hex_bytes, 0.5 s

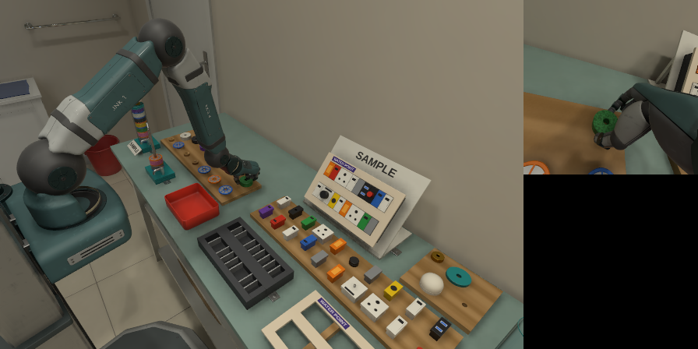R -63 683 927, -12 92 37, 95 0 32, 28, tips 16 17 124, 16 75 125, 6 44 67. Base. Camera 718, -1 58 81, 100 1 0

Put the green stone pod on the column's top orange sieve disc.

A635A867A86E7FB6EEDCA8008008008008008008008017D6800800800
